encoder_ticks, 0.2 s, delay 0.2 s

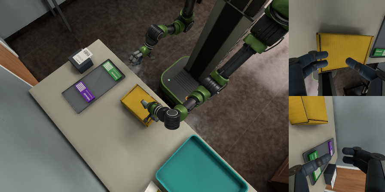R joints -2 -11 135 1 -88 -1, 551 -196 964, 97 7 -24, 24 2 97, 24, tips 0 -21 129, 12 20 131, -12 20 131. L joints -1 34 83 58 -99 113, 664 81 935, 6 -29 -96, 6 -95 29, 39, tips 0 29 129, 12 -28 131, -12 -28 131. Torso joints 558. Base. Camera 865 247 1943, -23 -23 -94, -74 67 2
2021,1922,3588,2059,1049,2031,24,0,-21,129,12,20,131,-12,20,131,2039,2434,2987,2704,921,3332,39,0,29,129,12,-28,131,-12,-28,131,558,0,0,2048

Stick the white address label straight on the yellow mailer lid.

2251,2010,3503,2175,997,1855,27,0,-23,129,12,21,131,-12,21,131,2066,2442,2932,2782,964,3302,39,0,29,129,12,-28,130,-12,-28,130,558,0,0,2048
